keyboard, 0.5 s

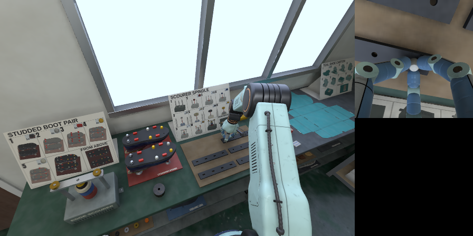R 309 734 603, 0 100 0, -100 0 -9, 10, tips 0 -13 146, 12 7 146, -11 6 146. Base. Camera 767, 0 68 73, 100 0 0

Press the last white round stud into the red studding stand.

> a20 r44 s2 q1 x10
